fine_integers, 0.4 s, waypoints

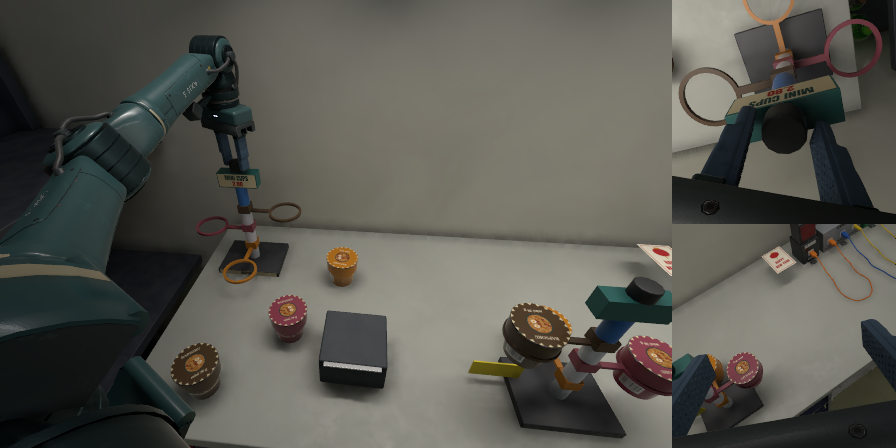R 474 -351 1296, 82 6 -57, 8 -100 0, 110. L 491 595 1142, 1 -1 -100, -2 100 -1, 42. Base. Head 35 36. Camera 101 50 1432, 66 46 -59, 57 -82 0
47400,-35053,129560,-27543,-1173,-14345,11000,49093,59451,114189,-307,31309,-104,4196,0,0,0,6126,6294

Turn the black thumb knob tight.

47419,-35059,129551,-27543,-1173,-14344,11000,49130,59451,114182,-520,31295,-89,196,1,10,3,6124,6293
